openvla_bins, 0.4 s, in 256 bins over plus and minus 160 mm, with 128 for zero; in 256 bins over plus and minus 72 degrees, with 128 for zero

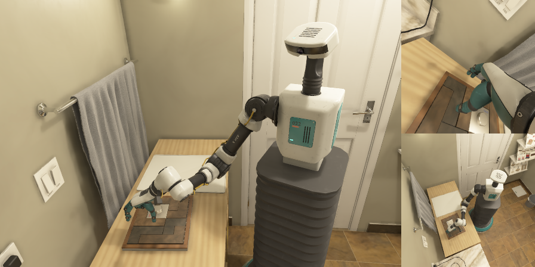R -236 337 1043, -7 90 43, -100 -9 3, 86, tips 15 -4 124, 24 97 125, 7 97 125, -10 41 65, -22 39 59. Base. Camera 861, -6 -89 -45

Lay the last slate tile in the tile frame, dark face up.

187 70 129 113 115 155 227 128 128 128 128 128 128 128 128 128 128 128 128 128 128 128 128 128 128
